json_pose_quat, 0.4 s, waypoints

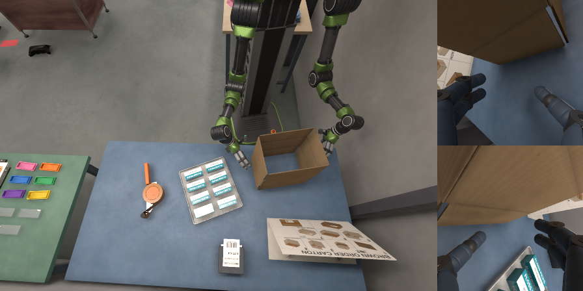R 632 -292 898, 73 49 -48, 62 -17 77, 67, tips 0 -43 145, 12 42 146, -12 42 146. L 634 118 868, 56 -56 -61, -70 7 -71, 68, tips 0 43 145, 12 -42 147, -12 -42 146. Base. Camera 974 -471 1910, -42 4 -91, 15 99 -3
{"right": {"position": [0.632, -0.292, 0.898], "rotation": [0.118, 0.583, 0.632, 0.496], "gripper": 0.067, "thumb": [0.000, -0.043, 0.145], "index": [0.012, 0.042, 0.146], "middle": [-0.012, 0.042, 0.146]}, "left": {"position": [0.634, 0.118, 0.868], "rotation": [0.069, -0.523, 0.730, -0.436], "gripper": 0.068, "thumb": [0.000, 0.043, 0.145], "index": [0.012, -0.042, 0.147], "middle": [-0.012, -0.042, 0.146]}, "base": [0.000, 0.000, 0.000]}

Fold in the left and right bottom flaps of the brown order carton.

{"right": {"position": [0.632, -0.292, 1.005], "rotation": [0.118, 0.582, 0.633, 0.497], "gripper": 0.068, "index": [0.012, 0.042, 0.147]}, "left": {"position": [0.634, 0.118, 0.975], "middle": [-0.012, -0.041, 0.146]}}
